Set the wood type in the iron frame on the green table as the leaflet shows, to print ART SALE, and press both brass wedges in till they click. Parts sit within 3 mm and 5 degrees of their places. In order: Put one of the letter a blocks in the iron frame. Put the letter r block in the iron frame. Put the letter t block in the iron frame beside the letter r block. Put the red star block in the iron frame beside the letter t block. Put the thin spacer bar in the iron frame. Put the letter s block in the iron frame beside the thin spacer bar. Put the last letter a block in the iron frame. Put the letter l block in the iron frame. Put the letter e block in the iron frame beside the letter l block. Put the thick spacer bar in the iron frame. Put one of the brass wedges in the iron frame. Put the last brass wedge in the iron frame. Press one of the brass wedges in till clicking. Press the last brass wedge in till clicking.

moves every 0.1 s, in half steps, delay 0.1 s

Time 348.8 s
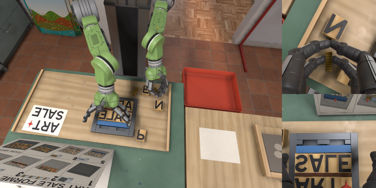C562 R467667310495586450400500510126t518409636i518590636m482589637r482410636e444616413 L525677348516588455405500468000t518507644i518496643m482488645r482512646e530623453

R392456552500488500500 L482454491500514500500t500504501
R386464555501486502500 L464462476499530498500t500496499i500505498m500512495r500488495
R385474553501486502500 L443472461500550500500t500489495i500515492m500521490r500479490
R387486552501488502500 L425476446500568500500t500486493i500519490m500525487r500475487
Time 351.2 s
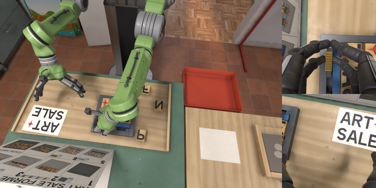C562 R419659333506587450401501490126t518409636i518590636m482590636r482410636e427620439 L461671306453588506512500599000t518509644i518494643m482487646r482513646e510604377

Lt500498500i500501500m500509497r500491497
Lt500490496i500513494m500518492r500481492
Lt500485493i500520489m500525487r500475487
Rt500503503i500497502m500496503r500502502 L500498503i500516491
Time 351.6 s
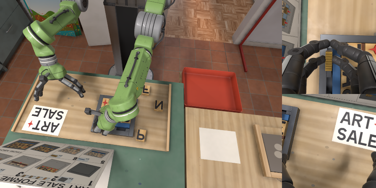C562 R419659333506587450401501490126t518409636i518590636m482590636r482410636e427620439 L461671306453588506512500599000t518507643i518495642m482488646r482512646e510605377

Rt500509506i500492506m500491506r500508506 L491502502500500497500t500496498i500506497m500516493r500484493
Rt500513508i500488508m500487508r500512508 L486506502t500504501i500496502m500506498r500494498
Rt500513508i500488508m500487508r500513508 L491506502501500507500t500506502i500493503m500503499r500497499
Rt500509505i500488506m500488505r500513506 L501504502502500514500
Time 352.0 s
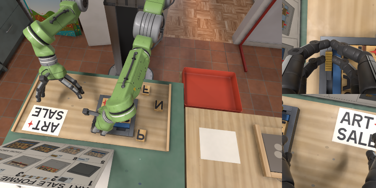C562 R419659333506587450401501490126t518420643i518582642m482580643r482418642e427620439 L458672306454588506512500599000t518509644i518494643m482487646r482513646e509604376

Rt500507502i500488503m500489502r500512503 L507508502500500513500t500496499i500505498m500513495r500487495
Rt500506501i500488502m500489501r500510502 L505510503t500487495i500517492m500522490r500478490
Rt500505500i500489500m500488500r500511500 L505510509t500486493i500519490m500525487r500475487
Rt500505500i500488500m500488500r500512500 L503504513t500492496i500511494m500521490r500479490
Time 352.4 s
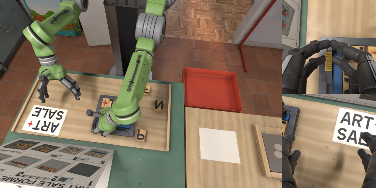C562 R419659333506587450401501490120t518430647i518566647m482566647r482433647e427620439 L459674306448585506512500599000t518507643i518496642m482488646r482512646e511606376

Rt500506500i500489500m500488500r500511500 L501502510t500500499i500501500m500511496r500489496
Rt500510500i500488500m500488500r500512500 L501504504t500506502i500493503m500503499r500497499
Rt500510500i500488500m500488500r500512500 L506504500
Rt500509500i500488500m500488500r500512500 L508502501500498497500
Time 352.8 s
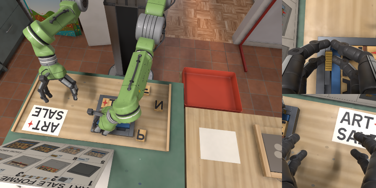C562 R419659333506587450401501490092t518442647i518550647m482549647r482450647e427620439 L459675307448585506512500599004t518512645i518491644m482487646r482513646e511607377

Rt500508500i500488500m500488500r500512500 L501500502498498488500t500495498i500507497m500513495r500487495
Rt500509500i500488500m500488500r500512500 L494500502497500479500t500487494i500517491m500522489r500478489
Rt500510500i500495500m500495500r500505500 L491502505497500479500t500486494i500519490m500525487r500475487
Rt500510500i500495500m500496500r500505500 L491502505497500484500t500492497i500511495m500521490r500479490
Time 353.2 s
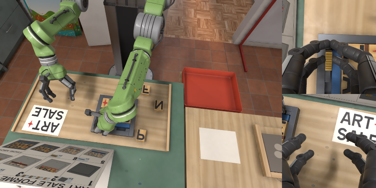C562 R419659333506587450401501490070t518451647i518538647m482536647r482462647e427620439 L459676307456590505511500599000t518507643i518496642m482488646r482512646e509606377

Rt500510500i500496500r500504500 L495500504498500491500t500500501i500501500m500511496r500489496
Rt500510500m500498500 Lt500506502i500493503m500503499r500497499
Rt500504499i500492499m500491499r500508499
Rt500502500i500499500m500499500r500501500 L501500502t500501500i500498500m500507497r500493497
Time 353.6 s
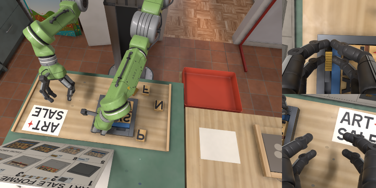C562 R419659333506587450401501490053t518464647i518534647m482534647r482466647e427620439 L459676307461592504511500599002t518510645i518493644m482487646r482513646e507605377

Rt500502500 Lt500492497i500510495m500517493r500484493
Lt500486493i500520489m500525487r500476487
Lt500488494i500517491
Lt500493496i500510495m500520490r500479490
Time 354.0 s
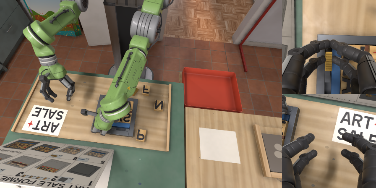C562 R419659333506587450401501490050t518466647i518532647m482533647r482467647e427620439 L459676307461592504511500599000t518507643i518496642m482488646r482512645e507605377

Lt500496498i500507497m500518492r500482492
Lt500505501i500496501m500507497r500494497
Lt500515502i500483504m500494500r500507500
Lt500517503i500478505m500489501r500511501
Li500483503m500488501r500512501
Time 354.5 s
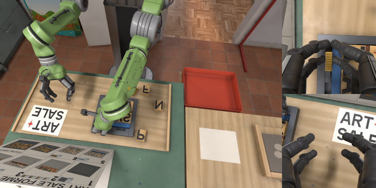C562 R419659333506587450401501490050t518466647i518533647m482533647r482467647e427620439 L459676307461592504511500599006t518513644i518491643m482486646r482514645e507605377

Lt500505501i500492501m500492500r500510501
L501494504t500501500m500497500r500508501
L501488504t500499500
R508498501500496500500 L503478503m500501500r500503501
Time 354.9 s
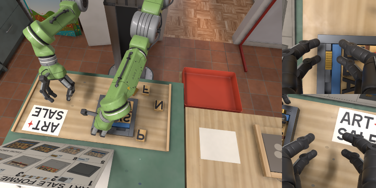C562 R419659333506587450401501490050t518466647i518533647m482533647r482467647e427620439 L459676307461592504511500599034t518525646i518475646m482476646r482525646e507605377

R523496499500492500500 L505470503500498500500i500501500r500501501
R551494496498486501500 L521464506501490502500r500499500
R586490493498476501500 L546464511501480502500t500499500r500497500
R613488491500468500500 L577464516501468504500
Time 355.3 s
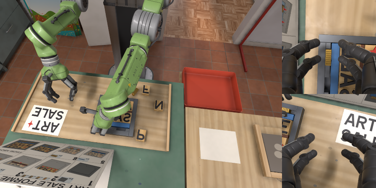C562 R424659332508587451401501485050t518466647i518533647m482533647r482467647e428620439 L460670307461592503508500600033t518524646i518476646m482476646r482527647e508604379

R628490493500464500500 L602458521500456506500r500498500
R632496501499462498500 L617458524500448506500
R631502509499460498500 L621462525500446506500
R626508521499460498500 L621470525500446506500e547520570
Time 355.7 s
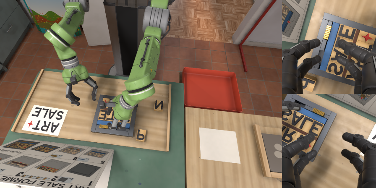C562 R449658330519587454408500461050t518467647i518533647m482533647r482467647e430619435 L479662311459591491480501598031t518523646i518476646m482477646r482524647e519609393

R622516532499460498500 L621478525500446506500e541520567
R619526543500460497500 L621488525500444506500e535518565
R616532553500460497500 L621494525498444504500e528516563
R609536560499462498500e507508505 L619502525497446503500e521518558
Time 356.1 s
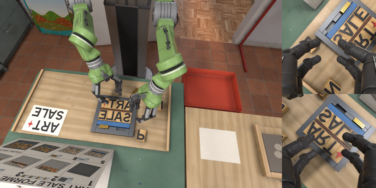C562 R475661336532586461422500437050t518466647i518533647m482533647r482467647e434620434 L504657315461588474444500583031t518523646i518476646m482477646r482524647e527613408

R600536562499464498500e512514511 L613506525497450503500e510510533
R581530555500470497500e507508505 L591508520498458501500e510512539
R555522540502480499500 L563506515497470500500
R529512522502490499500 L533504508499484498500
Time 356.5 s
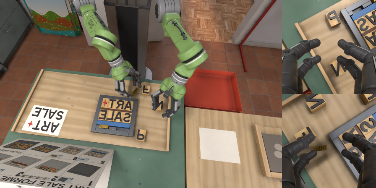C562 R496668348540586469440500420050t518466647i518533647m482533647r482467647e436622436 L527658319471587460419499559031t518523646i518476646m482477646r482524647e531616419

L511502504
R500500503499498498500 L501500502
hold
hold
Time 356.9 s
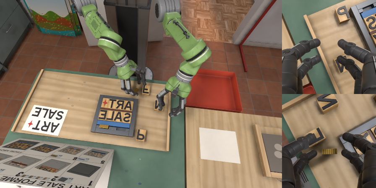C562 R500670351542586472444500417050t518466647i518533647m482533647r482467647e437622437 L531659320474587458415500553031t518523646i518476646m482477646r482524647e531617421

R500518503
R501536502
R500542503
R500532503
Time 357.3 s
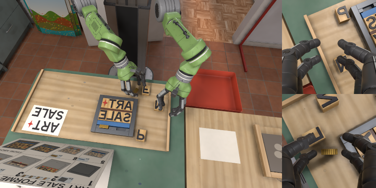C562 R500674351542586472444500417050t518466647i518533647m482533647r482467647e437623437 L531659320474587458415500553031t518523646i518476646m482477646r482524647e531617421

R500524503
R498514501
R498506501
hold
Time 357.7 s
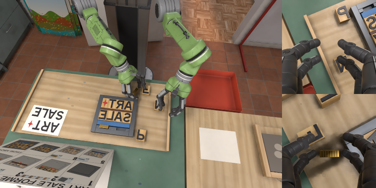C562 R500679351542586472444500417050t518466647i518533647m482533647r482467647e437625437 L531659320474587458415500553031t518523646i518476646m482477646r482524647e531617421

hold
Rt500503500i500497500m500497500r500503500
Rt500505500i500495500m500495500r500505500
Rt500505500i500495500m500495500r500505500
Rt500505500i500495500m500495500r500505500
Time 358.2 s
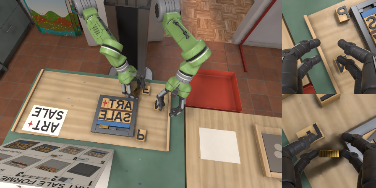C562 R500679351542586471444500417044t518470647i518530647m482530647r482470647e437625437 L531659320474587458415500553031t518523646i518476646m482477646r482524647e531617421

Rt500502500i500498500m500498500r500502500
Rt500506498i500492498m500492498r500508498
Rt500508498i500488497m500488497r500513497
Rt500509497i500487496m500486496r500514496
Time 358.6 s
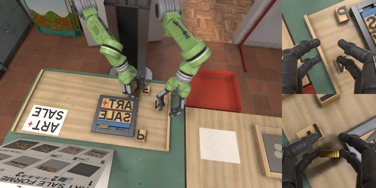C562 R500679351542586471444500417031t518476646i518523646m482526646r482474646e437625437 L531659320474587458415500553031t518523646i518476646m482477646r482524647e531617421

Rt500505499
Rt500495502i500508503m500499501r500501501
R500494503m500498501
R500484503
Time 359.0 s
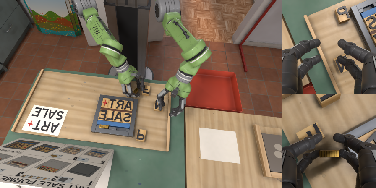C562 R500679351542586471444500417024t518479646i518518645m482527647r482474647e437625437 L531659320474587458415500553031t518523646i518476646m482477646r482524647e531617421

R498474501
R496460498500502500500m500497499r500503499
R495450491500508500500m500496499r500504499
R487452466500522500500
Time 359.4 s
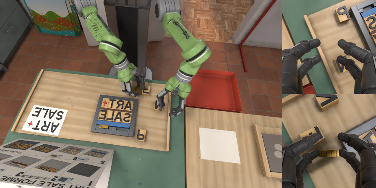C562 R500673350542586471443500418032t518476647i518524647m482526647r482473647e437623437 L531659320474587458415500553031t518523646i518476646m482477646r482524647e531617421

R479462439500538500500m500496499r500505499
R468470407500558500500r500505498
R460476385500574500500m500495499
R456486374500580500500m500495498r500505498
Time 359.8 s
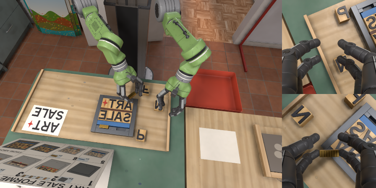C562 R493666332528586458416501445033t518476647i518524647m482526647r482474647e441619427 L531659320474587458415500553031t518523646i518476646m482477646r482524647e531617421

R455500376498582501500
R457512382498578501500m500494498r500506499
R460520395498570501500
R469518424497552500500
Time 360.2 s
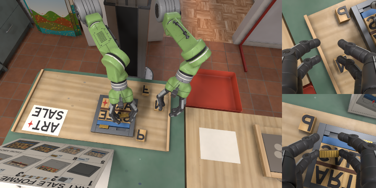C562 R485667309505587451400501491033t518476647i518524647m482526647r482474647e448614413 L531659320474587458415500553031t518523646i518476646m482477646r482524647e531617421

R481510453496534501500r500507499
R490504482m500494499
Rm500493499r500507498
R498500504500500500500
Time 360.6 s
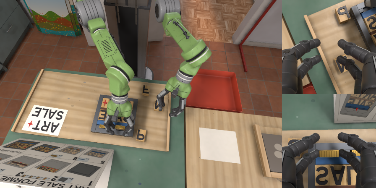C562 R481670300494586450401500511033t518476647i518524647m482526647r482474647e452610402 L531659320474587458415500553031t518523646i518476646m482477646r482524647e531617421

Rr500508498
Rm500492498
hold
hold
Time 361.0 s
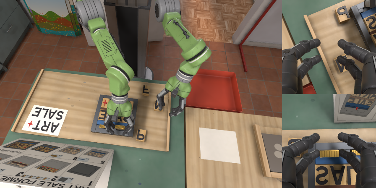C562 R482670300494586450401500511033t518476647i518524647m482526647r482474647e452609402 L531659320474587458415500553031t518523646i518476646m482477646r482524647e531617421

Rm500491498
Rr500508498 L498498504
R501504502499502508500
R508514501502504524500m500491497
R510518499503502529500m500490497r500509498
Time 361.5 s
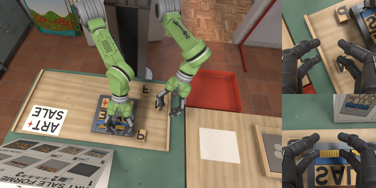C562 R482670300492586450401498512033t518476647i518524647m482526647r482474647e453609401 L531659320474587458415500553031t518523646i518476646m482477646r482524647e531617421

R507514499
R500512506
R498504513
R496502514r500510498
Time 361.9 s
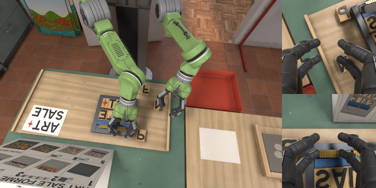C562 R483674300481585451402485513033t518476647i518524647m482526647r482474647e458607398 L532659320474587458415500553031t518523646i518476646m482477646r482524647e531617421

R498504510m500490498
R501504502
R507502499m500489497
R506502500500500494500m500489497r500511497
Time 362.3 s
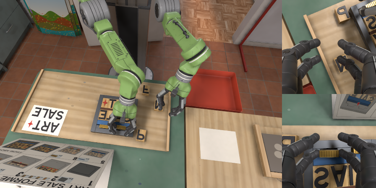C562 R483675301481585451402486513033t518476647i518524647m482526647r482474647e458608399 L531659320474587458415500553031t518523646i518476646m482477646r482524647e531617421

R497504503499500483500
R493506504496500477500
R491504505496500480500m500485497r500508498
R493502504497500487500r500507498
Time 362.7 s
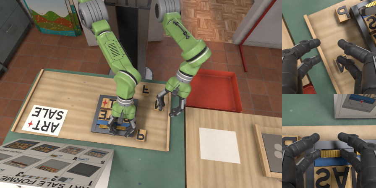C562 R483676301489586451401494513033t518476647i518524647m482528647r482477646e455610400 L531659320474587458415500553031t518523646i518476646m482477646r482524647e531617421

R496500501m500484496
hold
hold
Rm500484496
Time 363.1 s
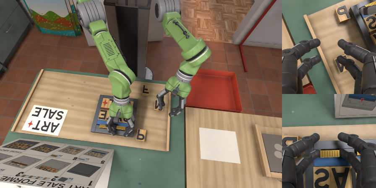C562 R482676301493586449401500513033t518476647i518524647m482527647r482475647e453611402 L531659320474587458415500553031t518523646i518476646m482477646r482524647e531617421

Rt500494500i500506500m500490497r500502498
Rt500489500i500511500m500496498r500495499
Rt500489500i500511500m500499498r500493499
Rm500501498r500492499
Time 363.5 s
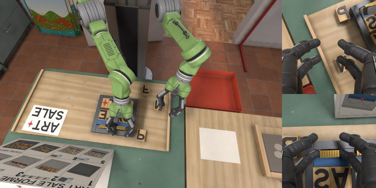C562 R482677301493586449401500513043t518470647i518529647m482527646r482474646e453611402 L531659320474587458415500553031t518523646i518476646m482477646r482524647e531617421

Rm500503499r500493501
Rm500504500r500495501
Rm500505500r500497501
Rm500505501
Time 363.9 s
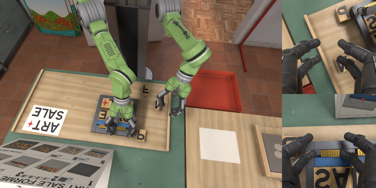C562 R483677301494586449401500513057t518463647i518536647m482531645r482465646e453611402 L532659320474587458415500553031t518523646i518476646m482477646r482524647e531617421

R497496503m500505501
R497488503
R498478504m500502501
R498468504
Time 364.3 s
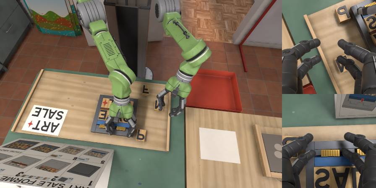C562 R482675301494586449401500513057t518463647i518536647m482536646r482464647e453611402 L532659320474587458415500553031t518523646i518476646m482477646r482524647e531617421

R498470501
R498484501
hold
hold
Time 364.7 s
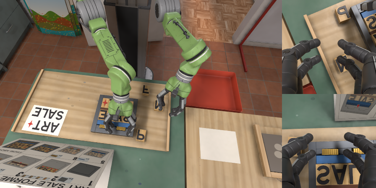C562 R482671301494586449401500513057t518463647i518536647m482536647r482464647e453610402 L532659320474587458415500553031t518523646i518476646m482477646r482524647e531617421

hold
hold
R497496503
hold
R497498503
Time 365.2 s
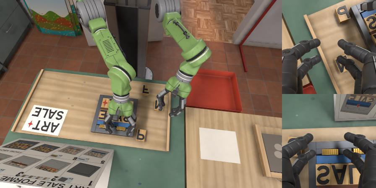C562 R482671301493586449401500513057t518463647i518536647m482536647r482464647e453610402 L532659320474587458415500553031t518523646i518476646m482477646r482524647e531617421

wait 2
R497498503502500499500t500503500i500497500m500497500r500503500
Rt500508500i500491500m500491500r500508500
Rt500512500i500488500m500488500r500512500
R498498504t500512500i500487500m500488500r500512500
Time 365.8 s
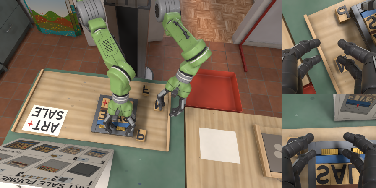C562 R482671301494586450401500513046t518469647i518531647m482531647r482469647e453610402 L532659320474587458415500553031t518523646i518476646m482477646r482524647e531617421

Rt500512500i500487500m500487500r500512500
Rt500503499i500497499m500498499r500502499
Rt500505499i500492498m500492498r500507498
Rt500502500i500497500m500497500r500502500
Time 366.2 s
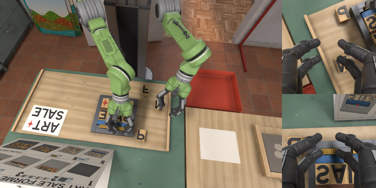C562 R482671301494586450401500513023t518480647i518519647m482520647r482480646e453610402 L531659320474587458415500553031t518523646i518476646m482477646r482524647e531617421

Rt500504501i500496501m500496501r500503501
Rt500503501m500498501r500503501
Rt500502499i500497499m500497499r500502499
R500500503500498500500t500501500i500499500m500499500r500502500
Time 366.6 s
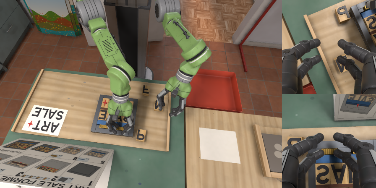C562 R482671301494586450401500513016t518484647i518516647m482516647r482483647e453610402 L532659320474587458415500553031t518523646i518476646m482477646r482524647e531617421

R500506503
R500514503
R500518503r500501500
R500516503
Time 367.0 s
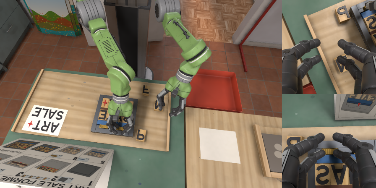C562 R482672302494587450401500512014t518485647i518515647m482516647r482484647e453610402 L532659320474587458415500553031t518523646i518476646m482477646r482524647e531617421

R497508503
Rm500499500
R497506503
hold
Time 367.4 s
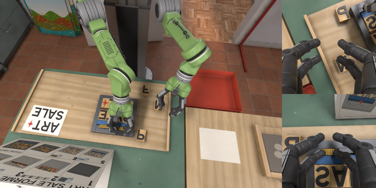C562 R482674301494586450401500512014t518485647i518515647m482515647r482485646e453611402 L531659320474587458415500553031t518523646i518476646m482477646r482524647e531617421

hold
R498512504
R498518504
R498522504
R498526504
R497528503503500500500r500500501
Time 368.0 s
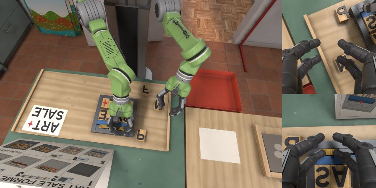C562 R482674301494586450401500512014t518485647i518515647m482516646r482485646e453611402 L531659320474587458415500553031t518523646i518476646m482477646r482524647e531617421

hold
Rm500498501
hold
R497522505
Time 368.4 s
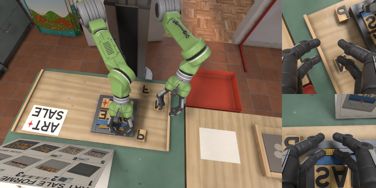C562 R483674301494587450401500512014t518485647i518515647m482516646r482486646e453610401 L531659320474587458415500553031t518523646i518476646m482477646r482524647e531617421

R497506505r500499502
R494488505
R480480507m500498501
R460478508m500499500
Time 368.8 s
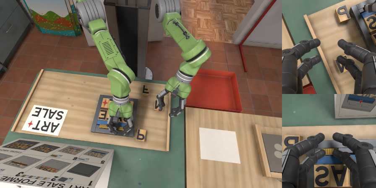C562 R482673301494587451401500512014t518485647i518515647m482514647r482485648e453610402 L532659319474587458415500553031t518523646i518476646m482477646r482524647e531617421

R437484512m500501500r500501499
R419492513
R425504511
R443514507
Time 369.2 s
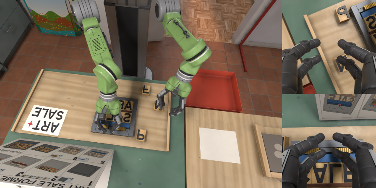C562 R469671304494587451401500512014t518485647i518515647m482515647r482486647e447612406 L531659320474587458415500553031t518523646i518476646m482477646r482524647e531617421

R471520503
R490518501
R500510503
Rr500499500
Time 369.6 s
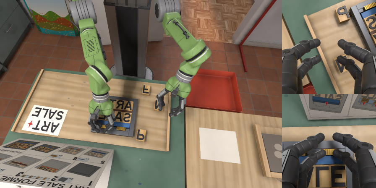C562 R463674303494587451401500512014t518485647i518515647m482515647r482486647e443614408 L531659320474587458415500553031t518523646i518476646m482477646r482524647e531617421

hold
hold
R500512503
R500518503
R500522503
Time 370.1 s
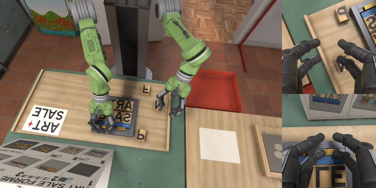C562 R463674304494587450401500512014t518485647i518515647m482515646r482486646e443614408 L531659320474587458415500553031t518523646i518476646m482477646r482524647e531617421

R498526504
R498528504r500498501
hold
hold
R498514504t500494500i500506500m500506502r500492502
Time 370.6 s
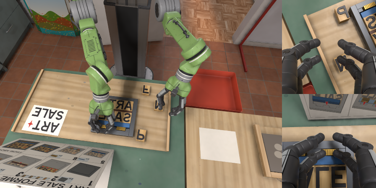C562 R463674303494586450401500512014t518485647i518515647m482515646r482486646e443615408 L531659320474587458415500553031t518523646i518476646m482477646r482524647e531617421

R498502504t500489499i500511499m500513501r500484501
R497484505t500485500i500516500m500522501r500476501
R491460505t500488500i500514500m500525500r500474500
R471436506m500512500r500489500
